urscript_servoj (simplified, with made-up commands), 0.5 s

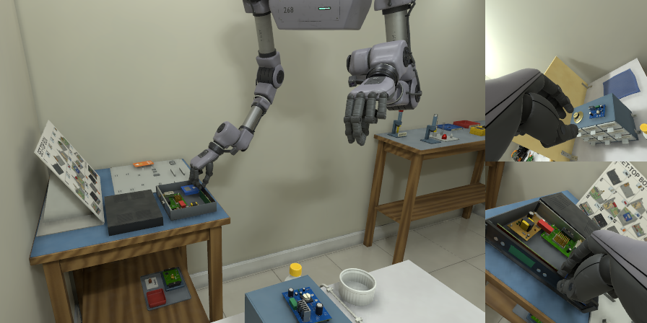R joints -27 2 74 -63 -17 82, 267 -299 36, 7 -3 -100, 91 -40 8, 0, tips 14 40 124, 21 54 125, 5 53 125, -12 43 56, -28 40 51. L joints -15 11 132 0 -60 1, 437 316 372, 35 14 -93, -94 10 -33, 18, tips 15 -30 124, 22 -64 126, 5 -63 125, -11 -40 66, -27 -38 60. Torso joints 719. Base. Camera 1126 532 566, -75 -56 -34, -60 80 1
right: servoj([-0.4748, 0.0323, 1.2831, -1.1005, -0.2907, 1.4290])
right: rq_move(255)
right: set_thumb([0.014, 0.040, 0.124])
right: set_index([0.021, 0.054, 0.125])
right: set_middle([0.005, 0.053, 0.125])
right: set_ring([-0.012, 0.043, 0.056])
right: set_little([-0.028, 0.040, 0.051])
left: servoj([-0.2657, 0.1862, 2.3015, 0.0078, -1.0408, 0.0119])
left: rq_move(208)
left: set_thumb([0.015, -0.030, 0.124])
left: set_index([0.022, -0.064, 0.126])
left: set_middle([0.005, -0.063, 0.125])
left: set_ring([-0.011, -0.040, 0.066])
left: set_little([-0.027, -0.038, 0.060])
set_torso([0.719])
set_base([0.000, 0.000, 0.0000])

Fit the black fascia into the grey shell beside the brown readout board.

right: servoj([-0.4677, 0.0379, 1.2562, -1.1470, -0.2789, 1.4842])
right: set_thumb([0.016, 0.058, 0.117])
right: set_index([0.020, 0.043, 0.120])
right: set_middle([0.005, 0.044, 0.120])
left: servoj([-0.2666, 0.1881, 2.3023, 0.0084, -1.0408, 0.0133])
left: rq_move(206)
left: set_thumb([0.015, -0.030, 0.125])
left: set_index([0.022, -0.064, 0.125])
set_base([0.000, 0.000, 0.0005])
